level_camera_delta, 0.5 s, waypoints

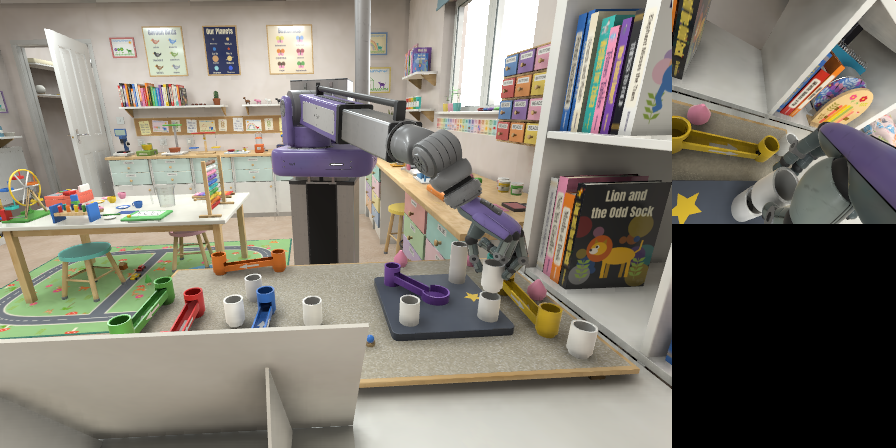R 278 271 569, 0 100 0, 86 0 -51, 30, tips 15 25 122, 24 69 123, 7 70 123, -8 28 65, -17 31 56. Base. Camera 415, -1 30 95, 100 2 0

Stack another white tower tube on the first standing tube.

R500508500499500502484t501510498i499495499m500495499r500500499l500500501 B500499500
